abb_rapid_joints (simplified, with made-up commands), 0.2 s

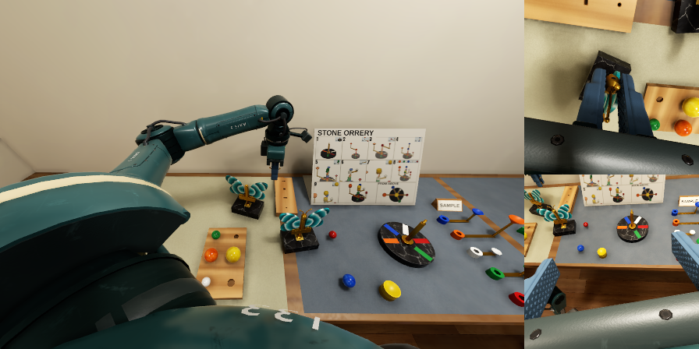R joints 75 114 -36 107 -30 80 -40, 299 -389 503, 57 65 -51, 77 -63 6, 110. L joints 73 56 -65 99 -98 102 -18, 469 306 185, 0 1 -100, -84 -54 0, 14. Torso joints 455. Base. Head 39 39. Camera 96 54 544, 60 49 -63, 63 -77 0
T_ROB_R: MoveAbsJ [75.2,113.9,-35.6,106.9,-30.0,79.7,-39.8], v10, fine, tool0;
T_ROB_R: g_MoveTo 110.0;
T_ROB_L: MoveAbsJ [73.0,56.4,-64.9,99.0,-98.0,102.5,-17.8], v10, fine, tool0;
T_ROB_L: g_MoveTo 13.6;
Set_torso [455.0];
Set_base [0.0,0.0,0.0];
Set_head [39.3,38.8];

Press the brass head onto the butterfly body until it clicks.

T_ROB_L: MoveAbsJ [74.2,63.4,-63.2,102.6,-95.0,105.6,-25.9], v300, fine, tool0;
T_ROB_L: g_MoveTo 0.3;
